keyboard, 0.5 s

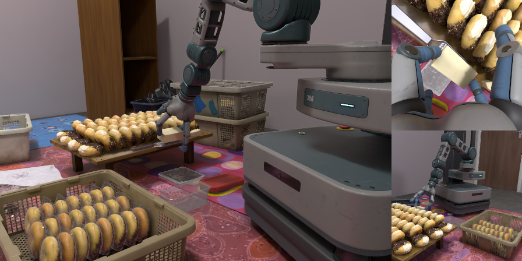R -95 283 1224, -37 81 45, 77 0 64, 85, tips 0 -51 157, 98 0 156, 0 52 157, -97 0 156. Camera 476, 0 23 97, 100 1 0

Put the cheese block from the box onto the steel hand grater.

> a11 f13 w15 x15
